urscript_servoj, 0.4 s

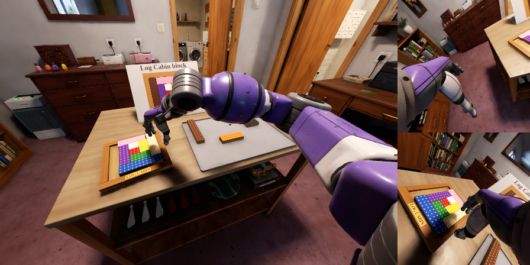R joints 111 55 -66 120 57 -72 45, 562 -142 93, 12 3 -99, 94 32 12, 53, tips 15 12 124, 24 81 126, 7 81 125, -10 40 66. L joints 114 79 -36 116 85 -98 32, 462 353 246, 0 0 -100, -100 0 0, 96, tips 15 12 123, 21 -106 124, 4 -106 125, -12 -107 122. Torso joints 262. Base. Head -35 37. Camera 199 -50 377, 65 -46 -61, -58 -81 0
servoj([1.9352, 0.9550, -1.1590, 2.0910, 0.9879, -1.2559, 0.7884]) # right
rq_move(113) # right
set_thumb([0.015, 0.012, 0.124]) # right
set_index([0.024, 0.081, 0.126]) # right
set_middle([0.007, 0.081, 0.125]) # right
set_ring([-0.010, 0.040, 0.066]) # right
servoj([1.9904, 1.3772, -0.6315, 2.0162, 1.4757, -1.7103, 0.5604]) # left
rq_move(0) # left
set_thumb([0.015, 0.012, 0.123]) # left
set_index([0.021, -0.106, 0.124]) # left
set_middle([0.004, -0.106, 0.125]) # left
set_ring([-0.012, -0.107, 0.122]) # left
set_torso([0.262])
set_base([0.000, 0.000, 0.0000])
set_head([-0.6191, 0.6526])

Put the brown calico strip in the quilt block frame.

servoj([1.9216, 1.0583, -1.0747, 1.5849, 1.6948, -1.1677, -0.4037]) # right
rq_move(112) # right
set_thumb([0.015, 0.012, 0.125]) # right
set_index([0.024, 0.081, 0.125]) # right
servoj([1.9931, 1.3741, -0.6315, 2.0146, 1.4742, -1.7148, 0.5601]) # left
set_torso([0.261])
